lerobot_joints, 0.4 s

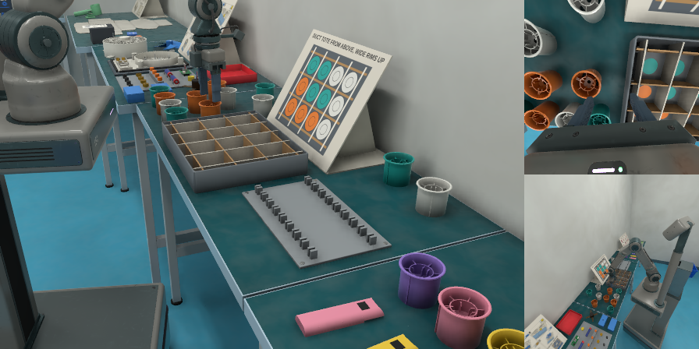R joints -41 27 -14 124 12 30 -6, 418 195 858, 1 0 -100, 41 -91 1, 67. Torso joints 494. Base. Camera 423 -1113 1236, 9 90 -43, 99 -10 -1
{"j1.pos": -40.5, "j2.pos": 27.0, "j3.pos": -13.8, "j4.pos": 124.3, "j5.pos": 12.0, "j6.pos": 29.8, "j7.pos": -6.5, "grip.pos": 61, "t1.pos": 493.7, "forward.pos": 0.0, "left.pos": 0.0, "turn_left.pos": 0.0}

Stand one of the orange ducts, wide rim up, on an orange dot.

{"j1.pos": -45.1, "j2.pos": 29.9, "j3.pos": -11.8, "j4.pos": 119.0, "j5.pos": 10.4, "j6.pos": 32.1, "j7.pos": -4.6, "grip.pos": 72, "t1.pos": 493.5, "forward.pos": 0.0, "left.pos": 0.0, "turn_left.pos": 0.0}
